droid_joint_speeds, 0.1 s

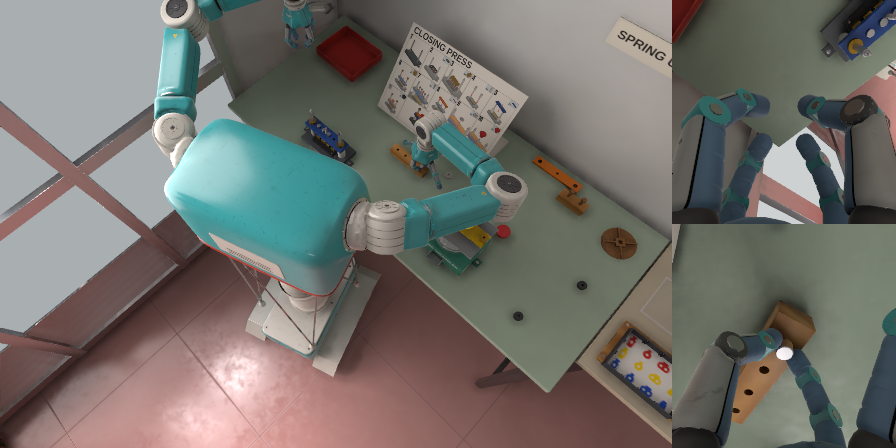R joints 58 57 -68 107 73 -81 -84, 428 -253 38, 0 0 -100, -83 56 0, 10, tips 0 -11 124, 96 0 109, 0 12 124, -96 0 109. L joints 98 50 -72 81 -78 98 -57, 521 194 304, 0 0 -100, -34 -94 0, 32, tips 0 23 123, 23 0 123, 0 -22 123, -23 0 123. Torso joints 415. Base. Camera -307 -391 1258, 33 22 -92, 44 -90 -6

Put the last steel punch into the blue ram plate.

[0.00, 0.00, 0.00, 0.00, 0.00, 0.00, 0.00, 1.00, 0.000, 0.050, -0.038, -0.020, 0.000, 0.009, 0.000, -0.074, -0.046, 0.013, 0.000, 0.018, 0.00, 0.00, 0.00, 0.00, 0.00, 0.00, 0.00, 0.75, 0.000, 0.000, 0.000, 0.000, 0.000, 0.000, 0.000, 0.000, 0.000, 0.000, 0.000, 0.000, 0.000, 0.000, 0.000, 0.00]
